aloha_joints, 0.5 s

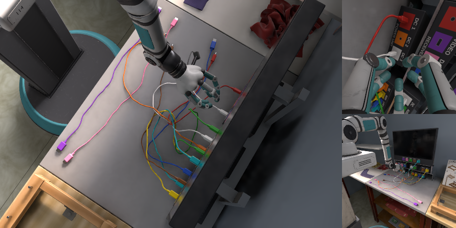R joints -14 72 100 15 -49 33, 699 105 96, 84 0 -55, 45 -58 68, 35, tips 0 -25 146, 23 -8 146, 15 20 147, -15 20 146, -24 -8 147. Torso joints 875. Base. Camera 748 -245 1274, -11 19 -98, 85 53 1
[-0.237, 1.265, 1.745, 0.258, -0.863, 0.582, 0.22, 0.000, -0.025, 0.146, 0.023, -0.008, 0.146, 0.015, 0.020, 0.147, -0.015, 0.020, 0.146, -0.024, -0.008, 0.147, 0.875, 0.000, 0.000, 0.000]

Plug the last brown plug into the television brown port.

[-0.206, 0.932, 1.997, 0.133, -0.680, 0.588, 0.22, 0.000, -0.025, 0.146, 0.025, -0.008, 0.146, 0.015, 0.020, 0.147, -0.015, 0.021, 0.146, -0.024, -0.008, 0.146, 0.875, 0.000, 0.000, 0.000]
